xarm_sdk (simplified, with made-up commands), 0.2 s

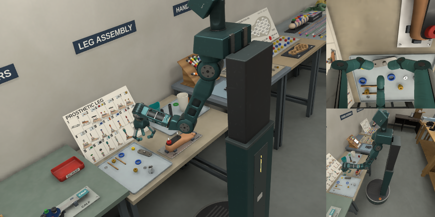R 499 128 91, -1 -1 -100, -85 52 0, 36, tips 0 -26 136, 23 13 136, -22 13 136. Base. Camera -703 992 1119, 65 -57 -50, -71 -69 -14
arm.set_servo_cartesian([498.7, 127.9, 91.4, 179.9, -0.8, -121.6])
arm.set_gripper_position(205)
arm.move_thumb(0.0, -26.2, 136.4)
arm.move_index(22.8, 13.2, 136.4)
arm.move_middle(-22.3, 12.9, 136.2)
base.move(0.0, 0.0, 0.0)

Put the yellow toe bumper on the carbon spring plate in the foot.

arm.set_servo_cartesian([537.2, 151.8, 69.3, 180.1, -0.3, -121.5])
arm.set_gripper_position(208)
arm.move_thumb(0.0, -26.3, 135.9)
arm.move_index(23.1, 13.2, 136.5)
arm.move_middle(-22.6, 13.3, 136.2)
base.move(-0.2, 0.0, 0.0)
